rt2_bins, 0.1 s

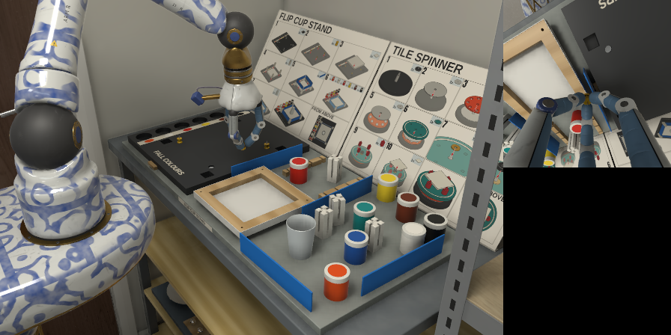R 471 44 121, 5 3 -100, 82 57 6, 8, tips 0 -12 146, 11 6 146, -10 6 146. Base. Camera -85 -847 644, 47 73 -49, 83 -56 -3

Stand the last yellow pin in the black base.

0 119 143 125 129 128 141 255 128 128 128 130 129 129 127 129 129 128 128 128
